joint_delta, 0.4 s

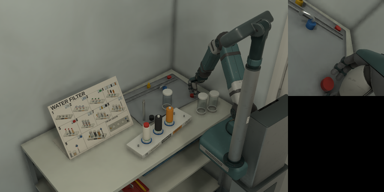R joints 21 44 108 -4 0, 584 -189 41, -8 3 -100, 93 -37 -9, 41, tips 16 20 125, 24 78 126, 6 74 125. Torso joints 691. Base. Camera -696 1084 1378, 65 -46 -61, -58 -81 -1

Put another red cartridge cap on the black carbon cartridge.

R500509510435499499t500500500i500497500m500500500
